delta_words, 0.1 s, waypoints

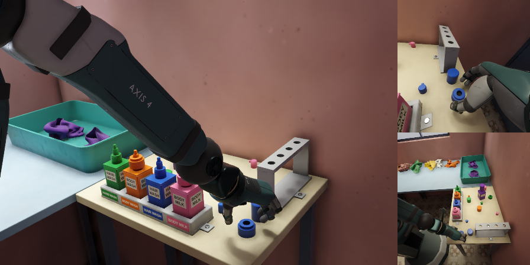R 64 428 635, -12 91 40, 98 5 20, 55, tips 15 12 125, 24 81 126, 6 81 125. Base. Camera 1269, -3 35 93, 100 7 0

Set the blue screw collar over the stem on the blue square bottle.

R down 3 tipaway 0 close 3t500503500i500498500m500498500 B500500500
